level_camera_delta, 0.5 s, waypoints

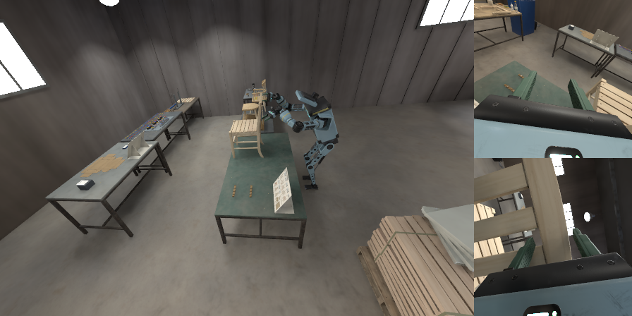R 271 716 2401, -96 -13 -26, 14 -99 -1, 74. L 217 822 1919, -89 35 -29, -31 0 95, 63. Base. Camera 2104, -7 57 82, 99 12 0

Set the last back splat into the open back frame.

R577511522 L500500500 B500500500
